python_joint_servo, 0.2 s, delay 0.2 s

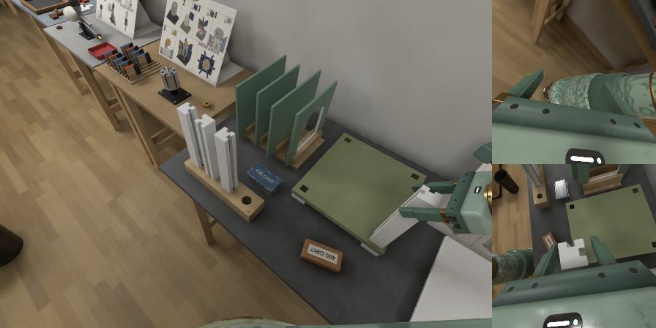R joints 73 101 -101 127 -92 31 -40, 338 -356 1039, 46 46 -76, 71 -70 1, 62. L joints -44 34 0 76 -58 51 -119, 109 351 746, 54 -57 -62, -41 -82 40, 110. Torso joints 445. Base. Head -2 52. Camera 109 -3 1475, 61 -3 -79, -4 -100 0
right.servo_j([1.277, 1.763, -1.759, 2.222, -1.599, 0.533, -0.704])
right.gripper.move(0.062)
left.servo_j([-0.769, 0.598, -0.004, 1.335, -1.020, 0.882, -2.085])
left.gripper.move(0.110)
torso.move(0.445)
base.move(0.000, 0.000, 0.000)
head.move(-0.041, 0.912)

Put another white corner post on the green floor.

right.servo_j([1.287, 1.787, -1.730, 2.241, -1.590, 0.573, -0.716])
left.servo_j([-0.769, 0.598, -0.004, 1.334, -1.020, 0.883, -2.087])
